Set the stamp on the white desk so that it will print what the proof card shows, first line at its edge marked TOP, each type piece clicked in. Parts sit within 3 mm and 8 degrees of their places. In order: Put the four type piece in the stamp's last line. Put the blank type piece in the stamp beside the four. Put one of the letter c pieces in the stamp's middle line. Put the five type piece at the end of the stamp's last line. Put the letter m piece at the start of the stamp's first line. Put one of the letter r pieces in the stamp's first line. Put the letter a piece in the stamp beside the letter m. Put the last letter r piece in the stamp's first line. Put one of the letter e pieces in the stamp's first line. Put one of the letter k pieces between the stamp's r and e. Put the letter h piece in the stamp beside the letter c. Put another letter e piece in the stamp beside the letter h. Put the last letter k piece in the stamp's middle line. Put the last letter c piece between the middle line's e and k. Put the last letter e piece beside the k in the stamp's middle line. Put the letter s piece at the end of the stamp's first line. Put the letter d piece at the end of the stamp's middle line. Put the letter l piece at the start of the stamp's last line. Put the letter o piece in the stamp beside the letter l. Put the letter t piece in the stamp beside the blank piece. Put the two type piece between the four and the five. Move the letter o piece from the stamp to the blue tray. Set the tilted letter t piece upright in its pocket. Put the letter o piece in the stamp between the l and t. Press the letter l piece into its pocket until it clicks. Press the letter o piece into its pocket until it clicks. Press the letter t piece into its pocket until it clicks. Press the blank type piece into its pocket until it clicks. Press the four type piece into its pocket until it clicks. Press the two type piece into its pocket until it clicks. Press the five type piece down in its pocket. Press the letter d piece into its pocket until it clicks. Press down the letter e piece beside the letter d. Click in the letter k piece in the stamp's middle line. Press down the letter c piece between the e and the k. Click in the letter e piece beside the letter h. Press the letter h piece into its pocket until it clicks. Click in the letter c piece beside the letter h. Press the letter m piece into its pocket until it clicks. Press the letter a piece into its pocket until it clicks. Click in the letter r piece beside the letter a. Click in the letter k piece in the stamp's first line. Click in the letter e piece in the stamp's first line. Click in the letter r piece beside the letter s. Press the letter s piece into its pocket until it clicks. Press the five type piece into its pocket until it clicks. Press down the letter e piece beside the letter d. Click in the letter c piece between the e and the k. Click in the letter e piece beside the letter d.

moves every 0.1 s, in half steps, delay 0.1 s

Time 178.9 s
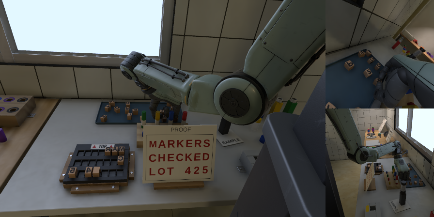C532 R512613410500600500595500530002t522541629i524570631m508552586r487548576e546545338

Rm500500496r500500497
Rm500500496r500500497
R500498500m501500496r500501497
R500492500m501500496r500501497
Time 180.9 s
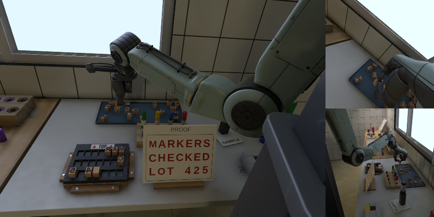C532 R467597407498600497472503596002t522541628i524570631m509554576r487552567e549547331

R445500430496434505500
R453500426497436503500
R460500422496436502500
R469502417496436502500
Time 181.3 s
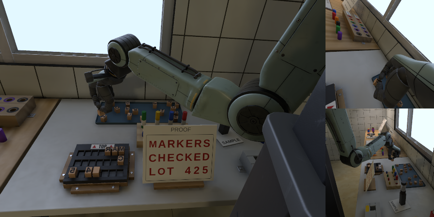C532 R456597394500600495435503576002t522541628i524570631m509554576r487552567e551547329

R478506414496436502500
R489508410494436500500
R496508411494436500500
R503510418494440500500
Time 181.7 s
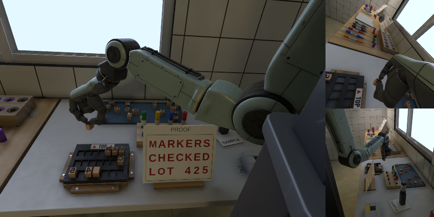C532 R452598373503600494405505530002t522541628i524570631m509554576r487552567e552548327

R508512427494448500500
R509516444497460500500
R509518463497472500500
R507514480496486499500
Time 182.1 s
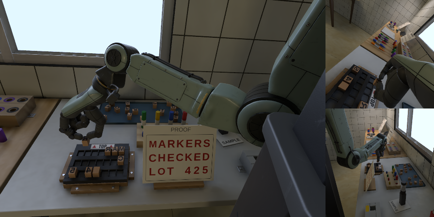C532 R453601359505600495400505495002t522541628i524570631m509554576r487552567e554548326

R504510493
hold
hold
hold
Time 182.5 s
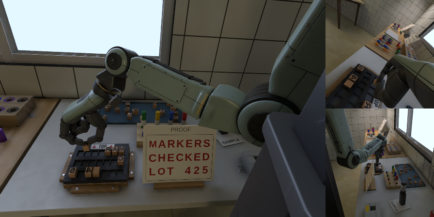C532 R454603358506600493401506491002t522541628i524570631m509554576r487552567e554548326

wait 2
R500504500502504504500
R500510500503510505500
R501514498502508504500
R501518498500504503500
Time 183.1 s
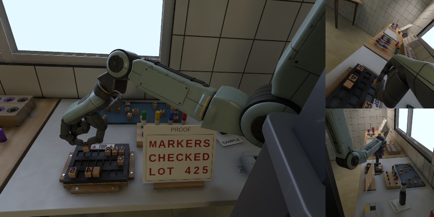C532 R454604358504600494400504495002t522541629i524570631m509554576r487552567e556548325

R500518500502502501500t502508497
R500516500
R500512500
R500508500
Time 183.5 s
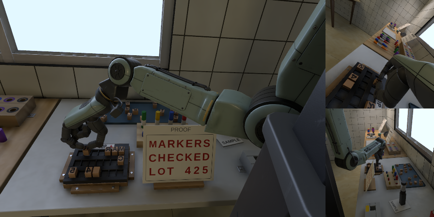C532 R453607358503600494400502497002t522541629i524570631m509554576r487552567e557548324

hold
hold
hold
Rt501504498i501496498
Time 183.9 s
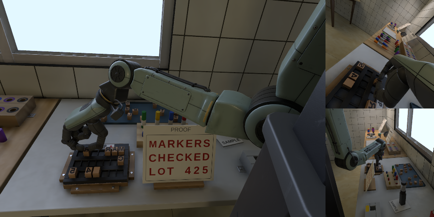C532 R454609358503600495400502497002t523541629i524570631m509554576r487552567e557548324

Rt501500500i500499500
Rt500499500i500501500
hold
Rt500498500i500502500
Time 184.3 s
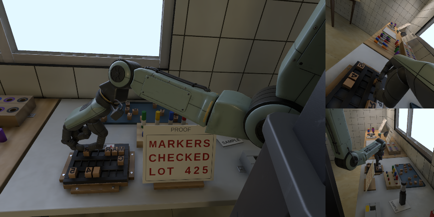C532 R454609358502600495400502497003t523540629i524571631m509554576r487552567e557548324

Rt499496500i499505500m500499506r500498505
Ri499505500m500498509r500497508
Rm500498509r500497508
Ri500502499m499500507r500499506
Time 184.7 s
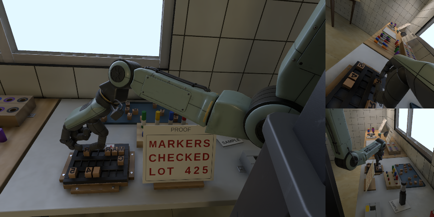C532 R454609358502600495400502497008t522537629i523575631m509553581r487550572e557548324

Rm499501505r500500504
R500496500r500500503
R500488500
R500478516503498500500i500499500m500500501
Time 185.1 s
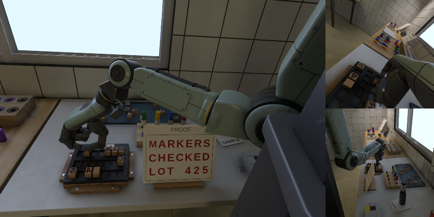C532 R454608358503600495400502497010t522536629i523577630m508553589r487549579e557548324

R496468544506494500500
R492468578509490502500
R491476610513486503500
R495488626517482502500
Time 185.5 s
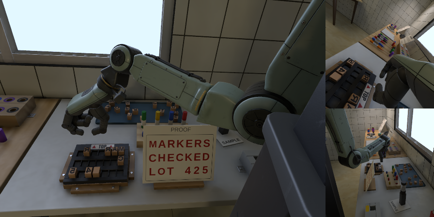C532 R452602370501600500400501491010t522536629i524577630m508552589r487548580e553548328

R498496632517482502500
R498502632516484503500
R503506630517484505500
R507510629517484505500
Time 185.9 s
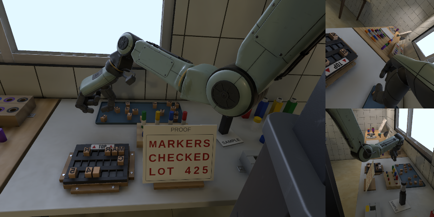C532 R452601396499599510402501480010t522536629i524577630m508552590r487548580e543543342

R509516626516484506500
R511520614516486506500
R512526596514488505500
R509532572510492504500
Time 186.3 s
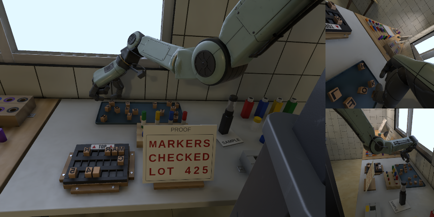C532 R453605424493597521405500468010t522536629i524577630m508552590r487548580e536535359

R505534539506496502500
R502532513
R500520500
R498508499
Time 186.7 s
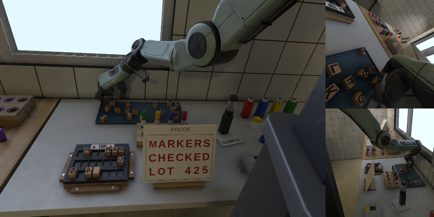C532 R455613435490596525407500464010t522536629i524577630m508552590r487548580e533529369

hold
hold
hold
R501500498
hold
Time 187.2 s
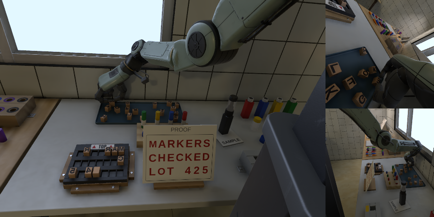C532 R454613435490596526407500464010t522536629i524577630m508552590r487548580e533528369

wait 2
Rt500502500i500497500
Rt500504500i500495500
hold
Rt500498500i500499500
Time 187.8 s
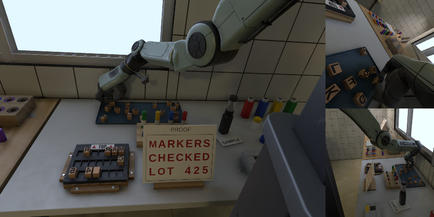C532 R454613435490596526407500464006t522538629i524574631m508552590r487548580e533529369

R500500500t501501498i501497498m500500499r500500499
Rt501502498m500500497r500500497
Ri501496499m500500496r500500496
Rt500504499i500496499m500500496r500500496
